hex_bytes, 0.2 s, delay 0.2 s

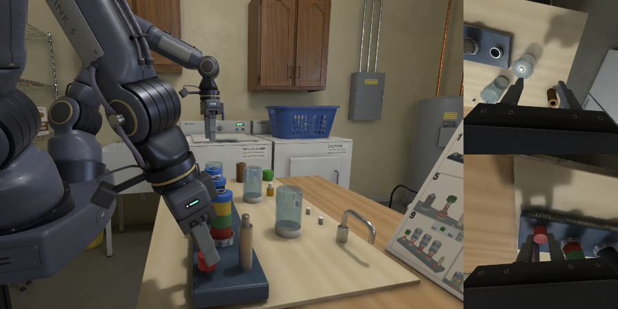R -39 206 337, 31 94 15, -44 0 90, 26. L -74 81 834, 1 100 0, -28 0 96, 63. Base. Camera 280, 0 17 99, 100 0 0

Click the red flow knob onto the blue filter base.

8137FD827800800800FFF8008008008008008006D6800800800
